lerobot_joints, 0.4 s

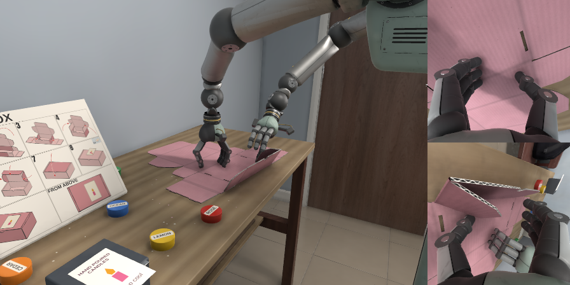R joints 75 37 -122 91 -15 21 37, 460 -33 61, -11 73 -67, -27 63 73, 87, tips 0 -54 145, 23 51 147, 0 51 147, -23 51 147. L joints 74 5 -110 51 -63 1 20, 591 63 20, 0 -1 -100, 49 87 -1, 60, tips 0 39 145, 23 -38 146, 0 -38 147, -23 -38 147. Torso joints 845. Base. Camera -56 865 423, 59 -75 -30, -78 -63 2
{"right_j1.pos": 74.7, "right_j2.pos": 36.6, "right_j3.pos": -121.6, "right_j4.pos": 90.7, "right_j5.pos": -15.3, "right_j6.pos": 21.4, "right_j7.pos": 37.2, "right_grip.pos": 69, "right_thumb_x.pos": 0.0, "right_thumb_y.pos": -54.1, "right_thumb_z.pos": 144.9, "right_index_x.pos": 23.0, "right_index_y.pos": 50.8, "right_index_z.pos": 146.7, "right_middle_x.pos": 0.0, "right_middle_y.pos": 50.8, "right_middle_z.pos": 146.7, "right_ring_x.pos": -23.0, "right_ring_y.pos": 50.8, "right_ring_z.pos": 146.7, "left_j1.pos": 74.2, "left_j2.pos": 4.8, "left_j3.pos": -110.0, "left_j4.pos": 51.2, "left_j5.pos": -63.3, "left_j6.pos": 0.9, "left_j7.pos": 19.6, "left_grip.pos": 48, "left_thumb_x.pos": 0.0, "left_thumb_y.pos": 39.5, "left_thumb_z.pos": 144.8, "left_index_x.pos": 23.0, "left_index_y.pos": -38.2, "left_index_z.pos": 146.5, "left_middle_x.pos": 0.0, "left_middle_y.pos": -38.2, "left_middle_z.pos": 146.6, "left_ring_x.pos": -23.0, "left_ring_y.pos": -38.3, "left_ring_z.pos": 146.7, "t1.pos": 845.1, "forward.pos": 0.0, "left.pos": 0.0, "turn_left.pos": 0.0}

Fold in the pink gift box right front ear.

{"right_j1.pos": 75.5, "right_j2.pos": 36.6, "right_j3.pos": -122.5, "right_j4.pos": 88.5, "right_j5.pos": -14.9, "right_j6.pos": 24.1, "right_j7.pos": 37.3, "right_grip.pos": 68, "right_thumb_x.pos": 0.0, "right_thumb_y.pos": -52.2, "right_thumb_z.pos": 144.9, "right_index_x.pos": 23.0, "right_index_y.pos": 50.7, "right_index_z.pos": 146.6, "right_middle_x.pos": 0.0, "right_middle_y.pos": 50.7, "right_middle_z.pos": 146.6, "right_ring_x.pos": -23.0, "right_ring_y.pos": 50.7, "right_ring_z.pos": 146.6, "left_j1.pos": 72.4, "left_j2.pos": 3.4, "left_j3.pos": -111.2, "left_j4.pos": 48.0, "left_j5.pos": -61.8, "left_j6.pos": 1.5, "left_j7.pos": 18.1, "left_grip.pos": 52, "left_thumb_x.pos": 0.0, "left_thumb_y.pos": 40.7, "left_thumb_z.pos": 146.5, "left_index_x.pos": 23.0, "left_index_y.pos": -41.5, "left_index_z.pos": 147.6, "left_middle_x.pos": 0.0, "left_middle_y.pos": -41.5, "left_middle_z.pos": 147.6, "left_ring_x.pos": -23.0, "left_ring_y.pos": -37.7, "left_ring_z.pos": 147.3, "t1.pos": 844.1, "forward.pos": 0.2, "left.pos": 0.0, "turn_left.pos": 0.0}
